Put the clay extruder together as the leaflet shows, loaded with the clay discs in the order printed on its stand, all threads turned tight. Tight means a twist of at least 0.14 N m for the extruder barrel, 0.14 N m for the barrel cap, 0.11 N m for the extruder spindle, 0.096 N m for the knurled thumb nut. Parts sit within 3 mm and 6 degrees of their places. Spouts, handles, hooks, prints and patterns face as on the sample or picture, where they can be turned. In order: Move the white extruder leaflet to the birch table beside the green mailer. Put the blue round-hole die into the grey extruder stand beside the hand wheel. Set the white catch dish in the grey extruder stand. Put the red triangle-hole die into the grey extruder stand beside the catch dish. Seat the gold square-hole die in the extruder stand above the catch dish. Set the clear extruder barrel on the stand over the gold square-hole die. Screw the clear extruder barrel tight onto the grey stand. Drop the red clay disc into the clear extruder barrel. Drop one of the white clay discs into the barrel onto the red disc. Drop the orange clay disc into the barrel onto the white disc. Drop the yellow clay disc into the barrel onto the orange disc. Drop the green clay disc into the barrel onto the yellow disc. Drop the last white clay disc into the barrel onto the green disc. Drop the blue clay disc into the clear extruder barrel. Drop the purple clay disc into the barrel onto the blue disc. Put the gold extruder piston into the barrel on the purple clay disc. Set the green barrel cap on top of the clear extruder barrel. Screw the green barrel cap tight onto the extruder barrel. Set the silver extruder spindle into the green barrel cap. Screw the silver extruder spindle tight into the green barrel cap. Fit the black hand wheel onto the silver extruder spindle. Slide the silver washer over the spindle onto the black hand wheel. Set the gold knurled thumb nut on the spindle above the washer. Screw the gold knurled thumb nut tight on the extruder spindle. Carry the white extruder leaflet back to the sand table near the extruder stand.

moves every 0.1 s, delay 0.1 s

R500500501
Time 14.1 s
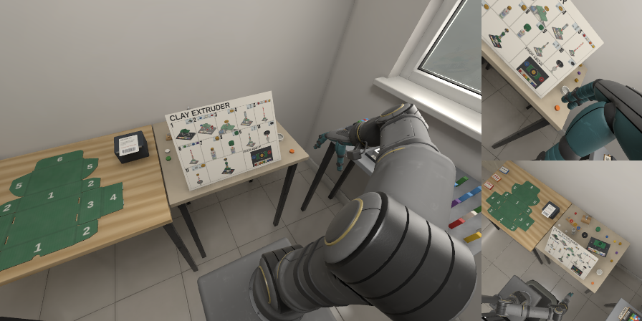C548 R564606352500600500460500591080t513490603i518589604m503590605e532547266

R500498501
R500491501e500491500
R500482501e500482500
R499473501e500475499
R500469501e500473499
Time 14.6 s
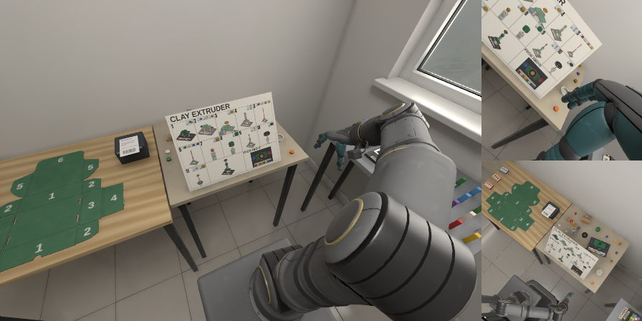C548 R564606352500600500460500591080t513490603i518589604m503590605e532547266

R500469501e500473499
R500471501e500473500
R500473501e500473500
R500473501e500473500
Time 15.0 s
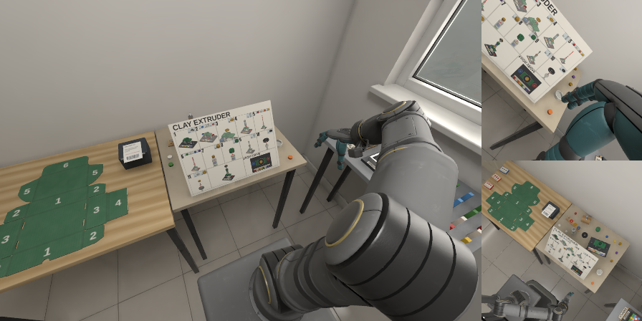C548 R564604352500600500460500591080t513490603i518589604m503590605e532547266

R500477501e500473500
R500484501e500477501
hold
hold
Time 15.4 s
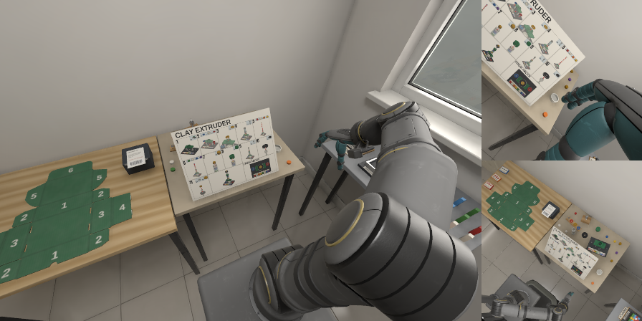C548 R564605352500600500460500591080t513490603i518589604m503590605e532547266

hold
hold
R491498506t500505501i500495501m500494500
R482498514t500511501i500489501m500489500
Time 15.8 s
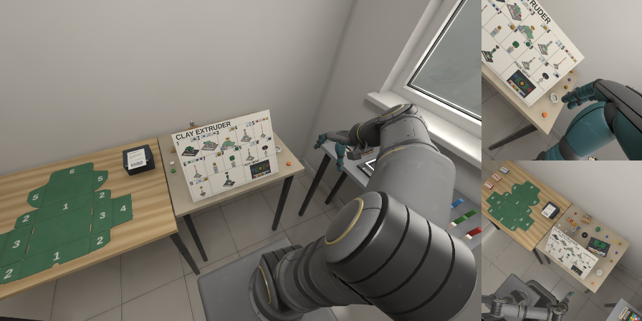C548 R564606352500600500460500591080t513490603i518589604m503589605e532547266

R468498525499501499500t500511501i500488501m500488500
R457499534498502499500t500512500i500489500m500488500
R448499540497502499500t500511500i500489500m500488500
R444500543497503499500t500511500i500490500m500489500
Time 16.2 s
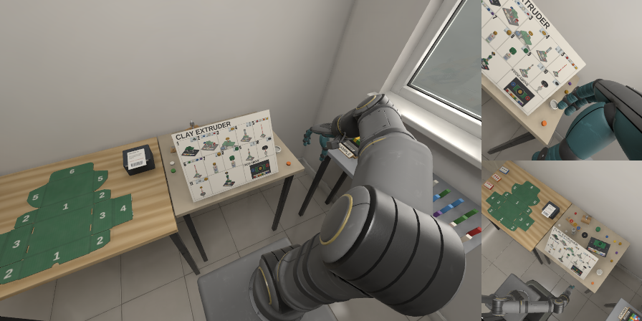C548 R553606360501600499461502592058t513504605i518574606m503574605e531547268

R443500544497503498500t500508500i500496500m500497500
R442501544497503498500t500501500m500499500
R442502544497503498500t500501500i500498500m500499500
R442502544497503499500t501512498i500490498m500494499
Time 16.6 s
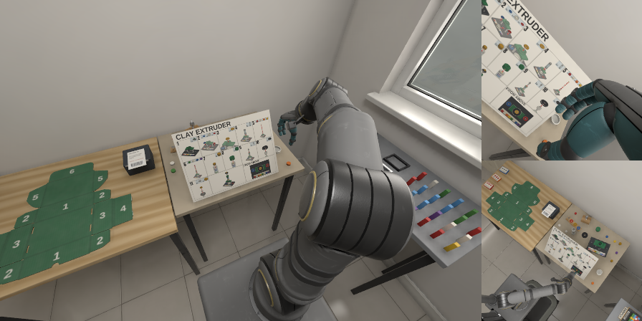C548 R534606375503600494464507593044t513511605i518568606m503568605e527546277

R443503544497503499500t500501500i500498500m500498500
R444503544497503498500t500499500
R443505544497503498500
R443505543497503498500
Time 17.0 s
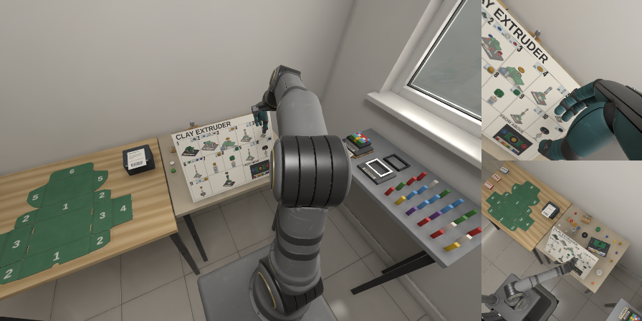C548 R515607390505599490468511594038t513514604i518564606m503565605e520548291

R444507543498503499500
R444508543498503499500
R445510543498503499500
R449513540498503499500
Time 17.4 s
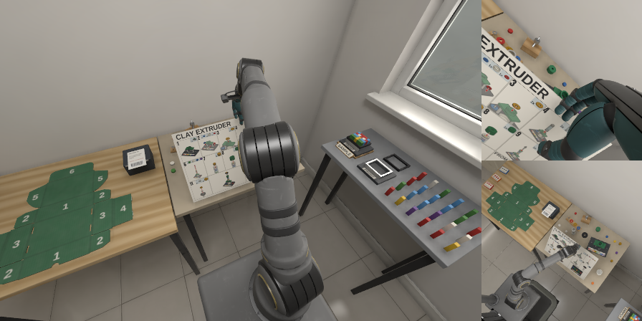C548 R495609404507599486472516595039t513514604i518565606m503566605e510556307

R459515531
R472516521
R486511511
R495505505
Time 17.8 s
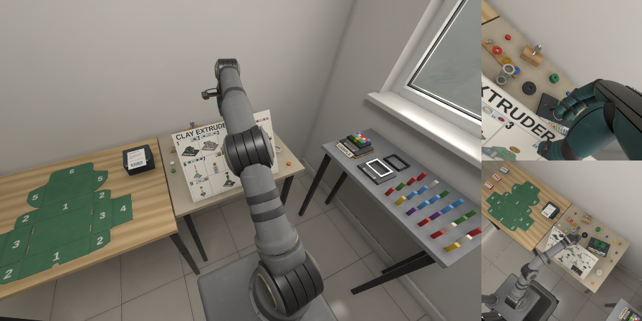C548 R482614414507598484474518595039t513514604i518565606m503566605e503569320

hold
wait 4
R501499501
hold
hold
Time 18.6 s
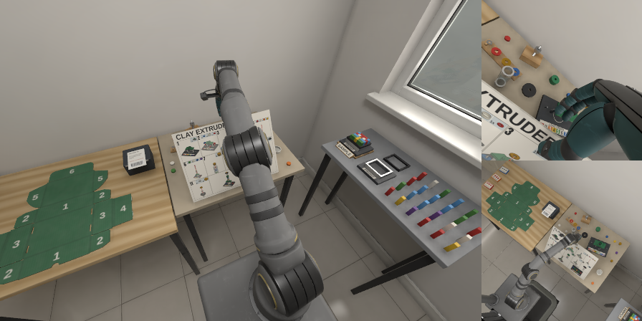C548 R481615415507599484474517595039t513514604i518565606m503566605e502571321

hold
R501503500t500503500i500496500m500497500
R501507500t500505500i500494500m500491500
R501513500i500494500m500495500
R502517499499499500500t500504500i500494500m500495500
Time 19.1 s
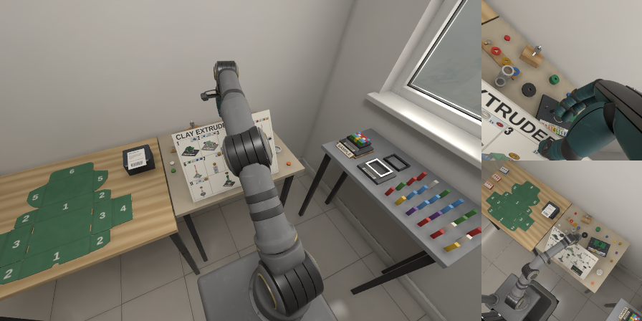C548 R481616415507599484474517595034t513516604i518562606m503562605e502571321

R502517498t500504500m500496500
R502513498t500504500i500497500
R501508499t500504500
Rt500504499i500496499m500498499
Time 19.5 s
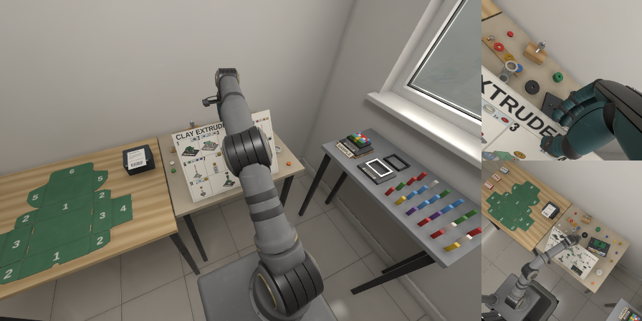C548 R482621414507598484473518595023t513520605i518556606m504556605e502570321

Rt500501500i500500499m500499500
Rt500501500i500501500
hold
hold
Rt500504500i500495500m500495500
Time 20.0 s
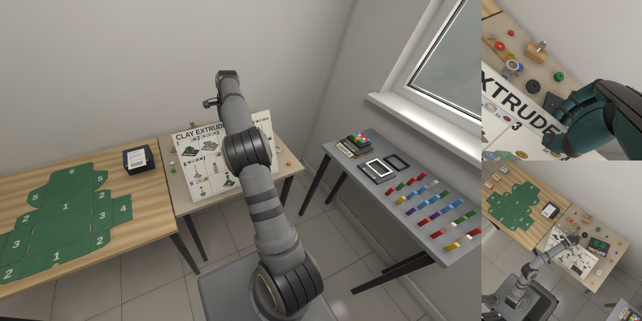C548 R482622414507598484473518595019t513523604i518556605m504555605e502570321

hold
Rt500504500i500494500m500495500
R501499500500499500500t499504500i500494500m500495500
Rt499504500i500494500m500495500
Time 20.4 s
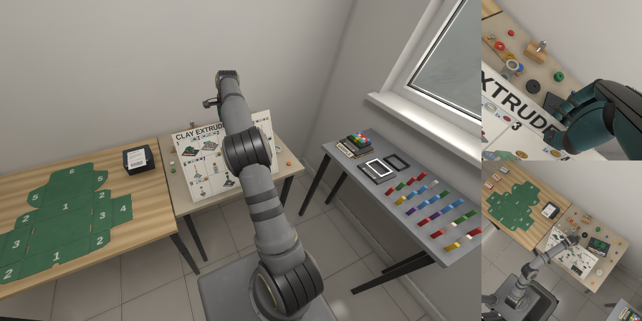C548 R482622414507598484473518595010t513527604i518550606m504550605e502570321

Rt500504500i500494500m500494500
R502497497502500501500t500504500i500494500m500494500
R504495492503501501500t500504500m500500499
R507491485505502502500t500502499m500498498
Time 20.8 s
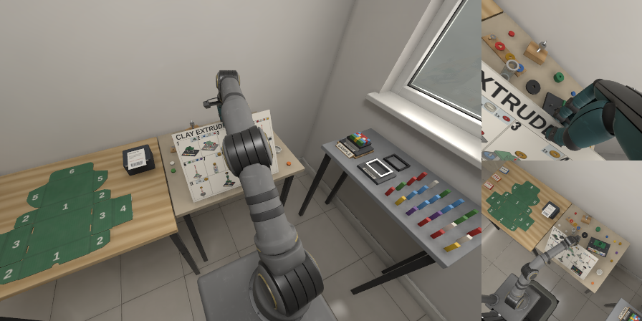C548 R482622414507599485472517595001t513531605i518544606m503545607e503570320

R510489479506501503500t501507497i499496498m500497498
R513486472508500504500t502511496i499494497m500495498
R515485467510500504500t502512496
R517485463511500505500m500497499
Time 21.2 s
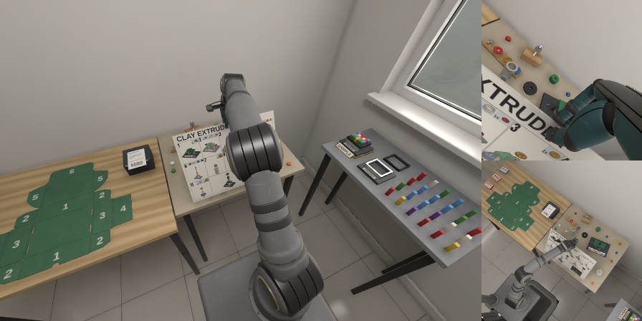C548 R485618407503600492473508596000t512530604i517541605m503544605e505561311

R517487462511500505500i500496498
R516490466510500504500
R513493471508500504500
R510495478506500503500
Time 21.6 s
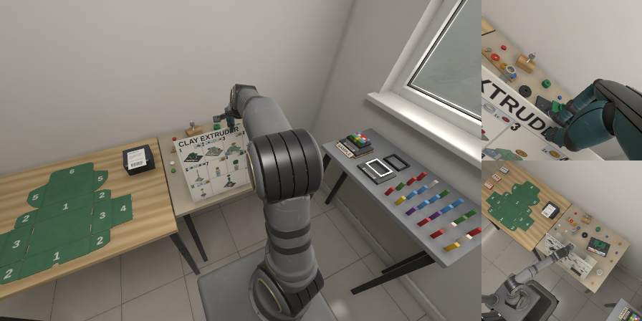C548 R491614395498600506473494596000t512530605i518541605m503543605e513550295

R507495484504500502500
R504488491
R502479496
R501472499
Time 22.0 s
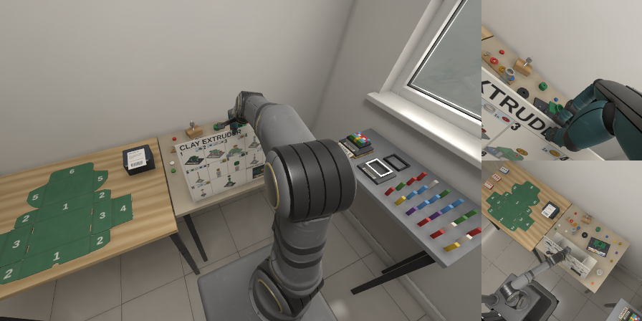C548 R493611390495599510473489596000t512530605i518541605m503543605e518548287

R501472500
R500479500
hold
R500495501
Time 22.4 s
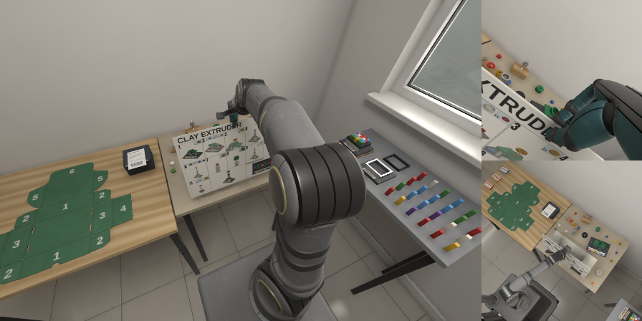C548 R493603390496599510473489596000t512530605i518541605m503544605e520547285

hold
hold
hold
Rt502513495i499497498m501498499
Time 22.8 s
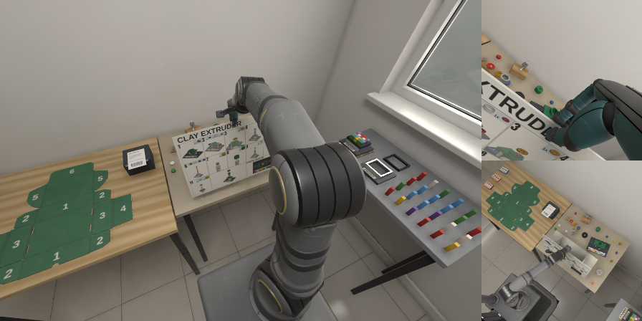C548 R493603390496599510473489596000t512530605i518541605m503544605e520547285

hold
R500500500
hold
hold
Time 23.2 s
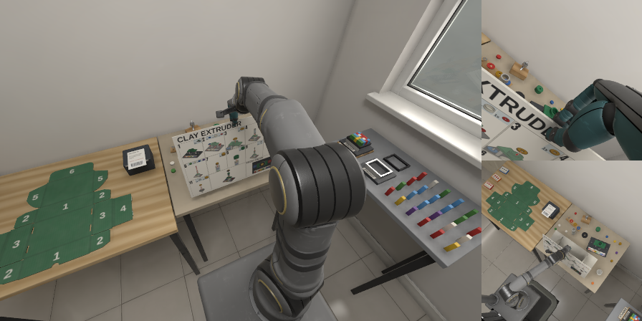C548 R493603390496599510473489596000t512530604i517541605m504544605e520547285

R500499501
R500499501
hold
hold
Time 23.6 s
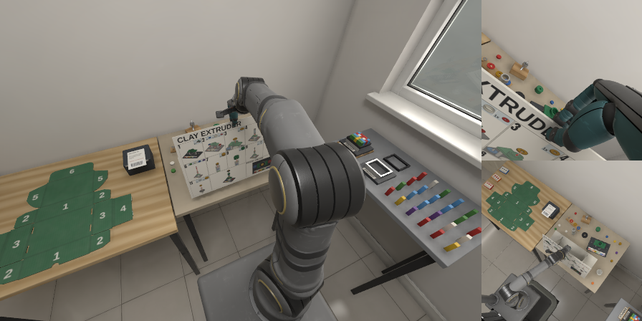C548 R493603390496599510473489596000t512530604i517541605m504544605e520547285

B501503500
B503511500
B505523500
B508535500
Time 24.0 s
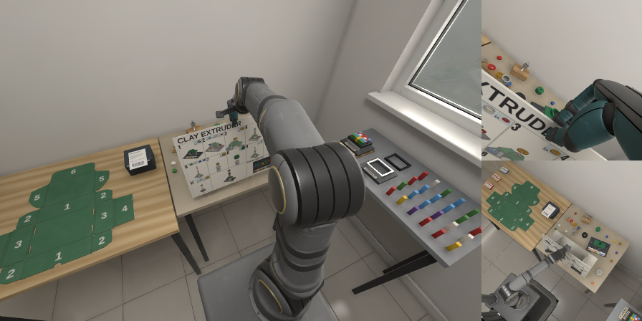C548 R492603390495599510473489596000t512530604i517541605m504544605e520547285

B510545500
B512553500
B513558500
B514562500
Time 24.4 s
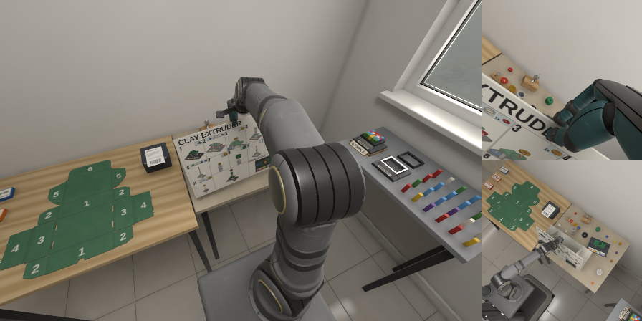C548 R493603390495599510473489596000t512531604i517541605m504544605e523547286

B515563500
B515562500
B513558500
B511551500
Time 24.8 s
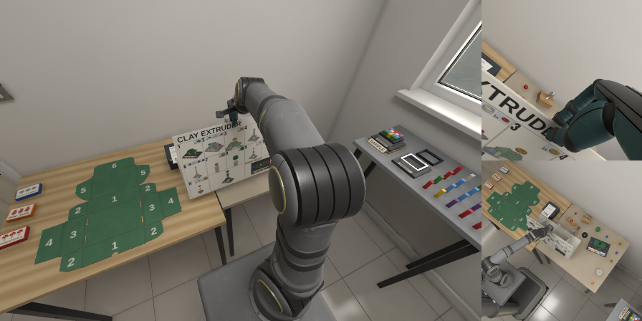C548 R493603390496599510473489596000t512531604i517541605m504544606e523547286

B510543500
B508533500
B505521500
B502509500
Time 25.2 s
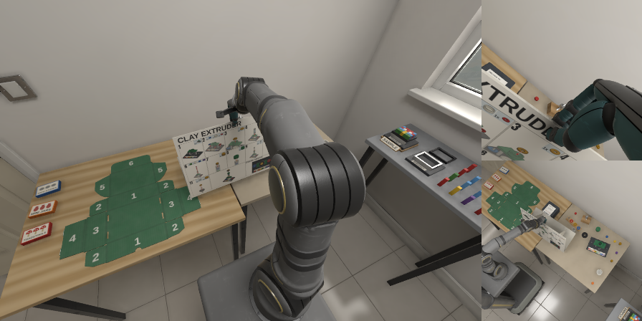C548 R493603390496599510473489596000t512531604i517541605m504544606e522547285

hold
Rt503513496i500498499
hold
hold
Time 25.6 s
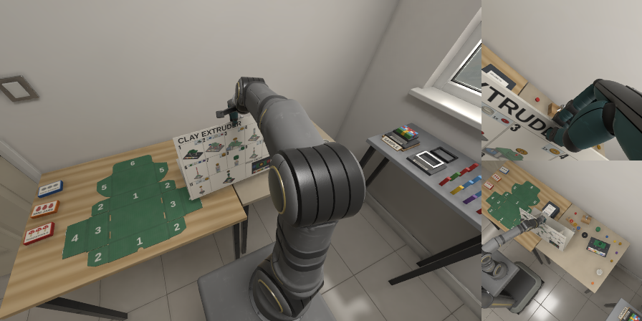C548 R493603390495599510473489596000t512531604i517541605m504544606e520547285

hold
hold
R497496498
R492494494
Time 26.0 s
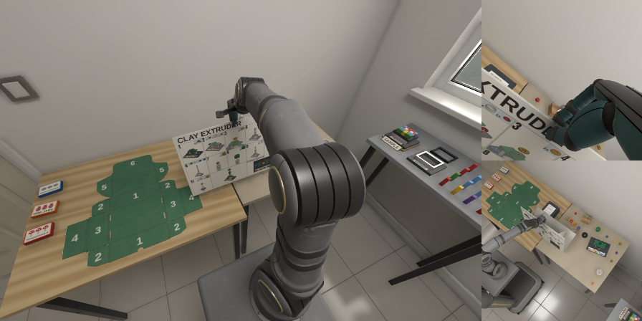C548 R493603390496599510473489596000t512531604i517542605m504544606e520547285

R485492487
R478493481500499500500
R469493475
R461494470500498500500
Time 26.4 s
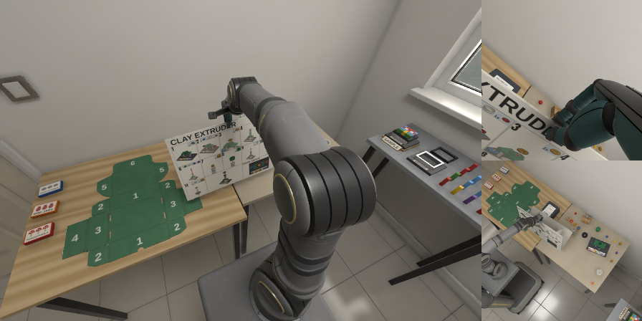C548 R487601385495599510473489596000t512531604i517542605m504544606e521547283

R456495465500497500500
R453496462500496500500
R451496460
R450497460500497500500
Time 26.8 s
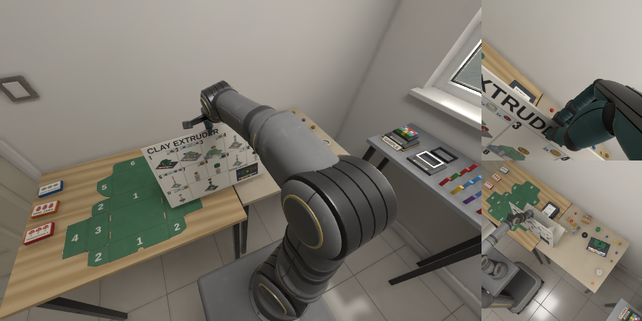C548 R472600373495599510469489595000t512531604i517542605m504544606e523546278

R450498460500497501500
R450499460500496501500
R450500460500496501500
R450500460500496500500
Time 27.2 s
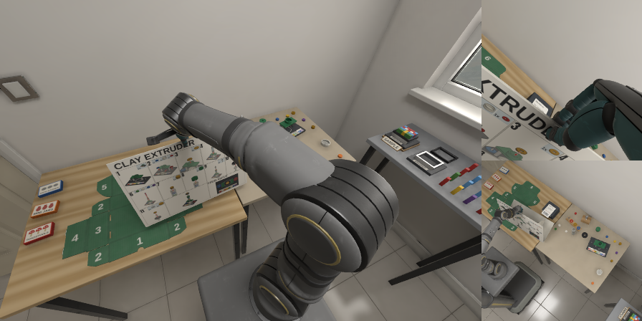C548 R455599360495599510466489593000t512531604i517542605m504544606e523546276

R450501460
R451501460499497500500
R453502461499497501500
R456503464500497501500
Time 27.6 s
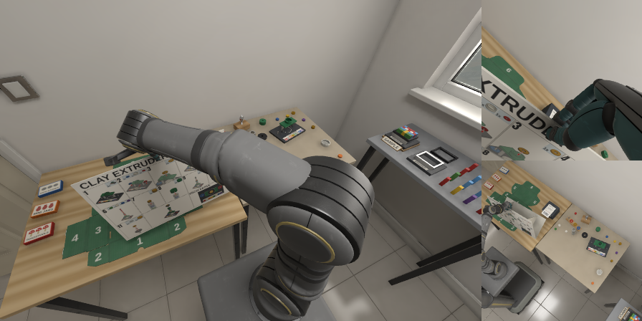C548 R438600346495599510463489592000t512531604i517542605m504544606e520546277

R462504469
R468504475500498500500
R478505482
R486505489
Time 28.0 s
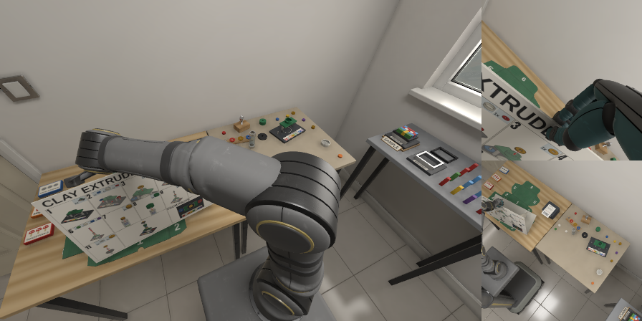C548 R425602335494599510460489591000t512531604i517542605m504544606e514547279

R493504494
hold
hold
hold
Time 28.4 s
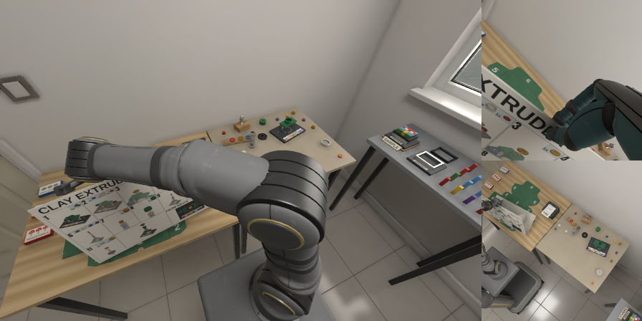C548 R422603333494599509460489591000t512531604i517542605m504544606e511548280

hold
hold
hold
R502498502
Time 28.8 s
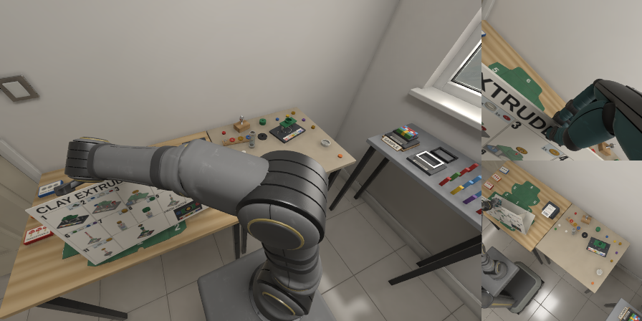C548 R422603333494599509460489591000t512531604i517542605m504544606e511548280

hold
hold
hold
hold
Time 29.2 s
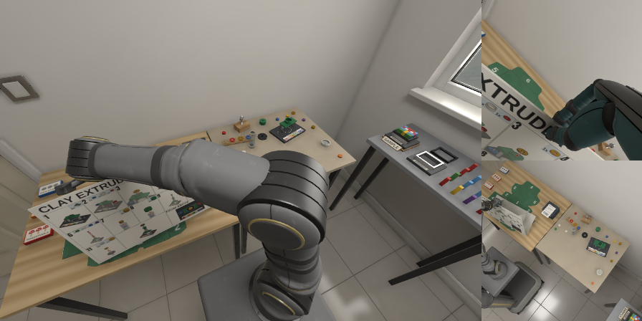C548 R422603333494599509460489591000t512531604i517542606m504544606e511548280

R501501501i500496498
R501505501499500500500
R501510501498500499500
R500514501497499498500
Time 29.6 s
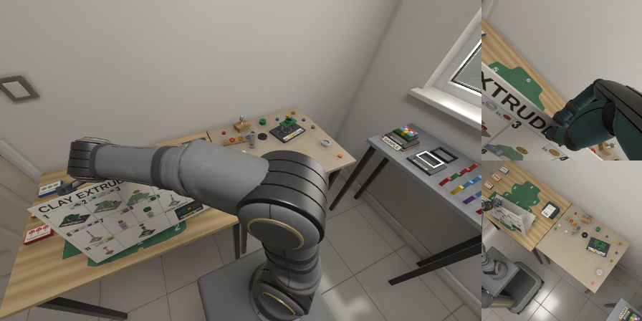C548 R422604333494599509460490591000t513531604i517542605m504544606e511548280

R500516502
R499516503
R497515506
R495514510
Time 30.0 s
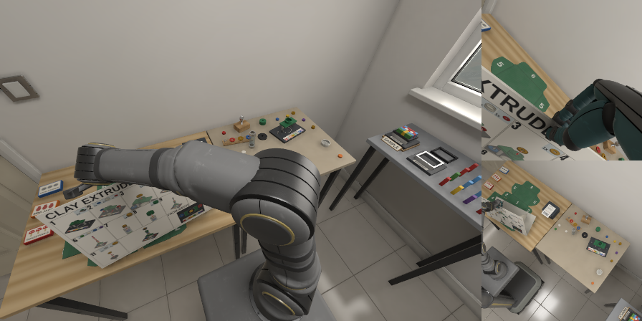C548 R422610334496600507459492591000t512531604i517542605m504544606e509548281

R493512514498500499500
R491509517497500499500
R488509521495500497500
R486510525494500496500
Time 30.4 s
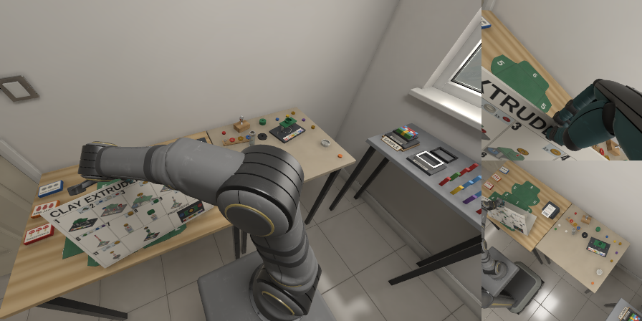C548 R419613338497600504459495591000t512531604i517542605m504544606e505549285

R484512528492500495500
R484514529491500495500
R484515529491500495500
R486516527492500495500
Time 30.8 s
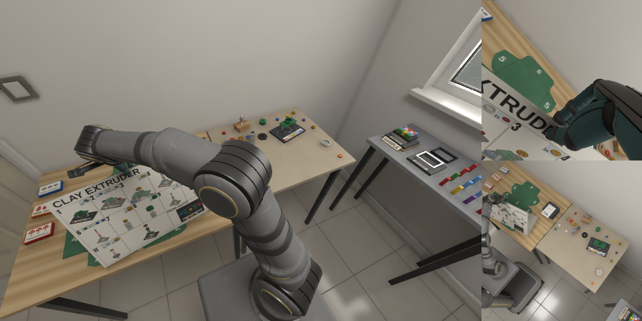C548 R413616347503600495459505591000t512531604i517542605m504544606e497554292

R488515523493500495500
R491514518494500496500
R494512513496500497500
R496510509497500498500
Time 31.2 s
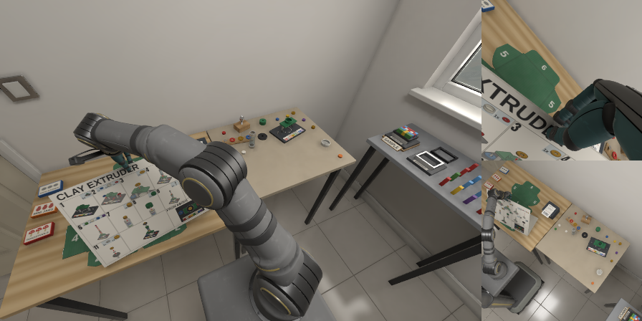C548 R409620354508599487459515590000t512532604i517543606m504544606e488563300

R499507505
hold
hold
hold
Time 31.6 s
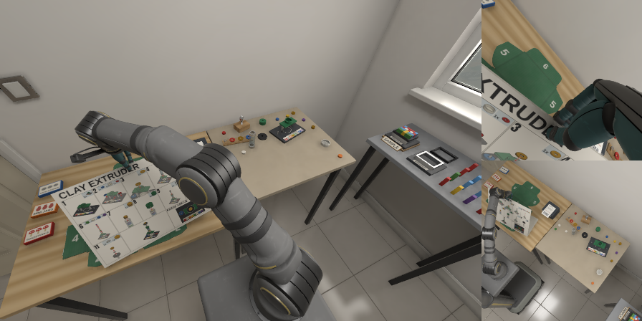C548 R408622356509599485460517590000t512531604i518543606m504544606e486566303

R501503500t502506498i500498499m500498499
Rt500501500i500501500m500500501
Rt500499500m500501500
R500501501500499500500t500499500i500502501m500502500
R499493503t500499500i500503501m500503500
R497484506500500500500t500498500i500505501m500504500
R496477509t501492500i500513501m500509500
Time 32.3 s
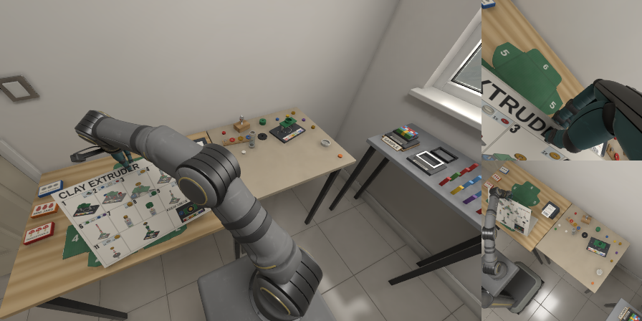C548 R408621357509599486459517590005t512528605i517544606m504547606e486566303

R496476509t501489499i500515500m500512499
R497482506t501492500i500510499
Rt500498500i500508498m500505500
Ri500504499
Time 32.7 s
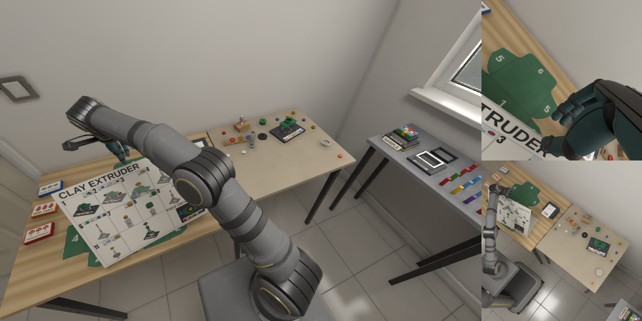C548 R406614359509599486459517590025t513519604i517556606m504558605e483569305

hold
hold
hold
B501497500
B503489500
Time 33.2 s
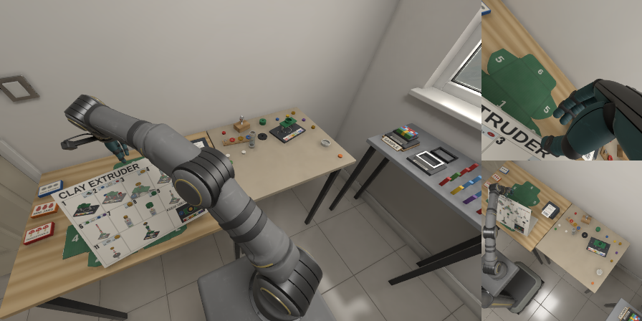C548 R406613359509599486459517590026t513520605i517559606m504559606e483570305

B505477500
B508466500
B511456500
B513447499
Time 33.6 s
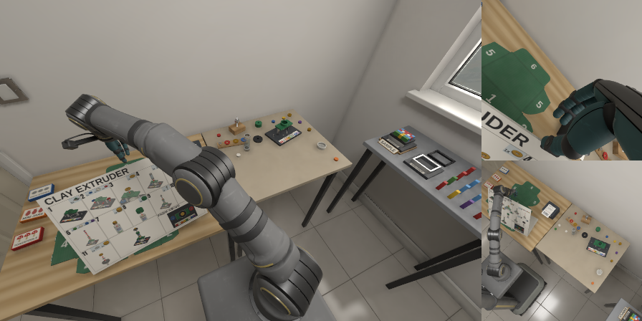C548 R406613359509599486459517590026t513520605i517559606m504559606e482569304

B515441499
B516438500
B516437500
B515438500
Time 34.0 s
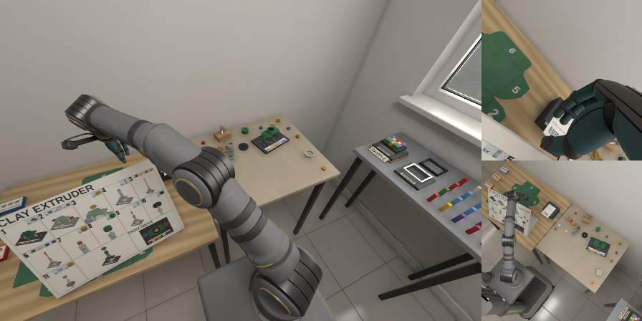C548 R406613359509599486459517590026t513520605i517559606m504559606e480569302

B514442499
B513448499
B511456500
B508465500
